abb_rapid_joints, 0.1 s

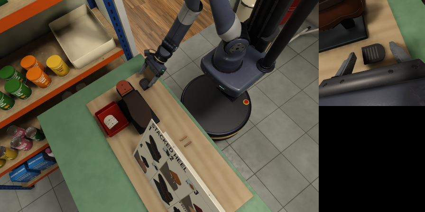R joints 37 34 121 -54 -30 -153, 463 -192 58, 75 -6 -66, -8 -100 0, 84. Torso joints 510. Base. Camera 678 329 955, -18 -36 -92, -78 62 -9
MoveAbsJ [37.1,34.3,120.6,-53.7,-30.1,-153.4], vmax, fine, tool0;
g_MoveTo 84.2;
Set_torso [509.7];
Set_base [0.0,0.0,0.0];

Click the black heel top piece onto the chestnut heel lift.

MoveAbsJ [36.5,38.2,119.3,-49.4,-31.5,-157.7], vmax, fine, tool0;
g_MoveTo 80.2;
